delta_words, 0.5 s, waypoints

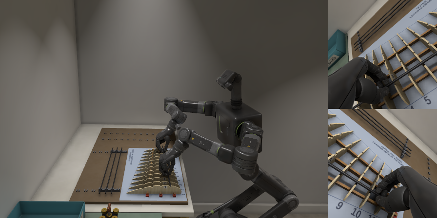R 24 761 1569, 9 100 -4, -99 9 -7, 1, tips 15 39 124, 24 55 125, 6 55 126, -10 43 56, -22 42 51. L 47 746 1282, 9 100 -4, 99 -9 7, 1, tips 15 -38 124, 24 -55 125, 6 -55 125, -10 -42 56, -22 -41 51. Base. Camera 820, 1 31 95, 100 -4 0

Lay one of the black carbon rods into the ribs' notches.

R left 1 down 5 away 1 tipaway 0 close 1t501513495i499494498m499493497r500500501l500500500 L down 5 close 1t501489496i499506498m500504497r500500500l501501501
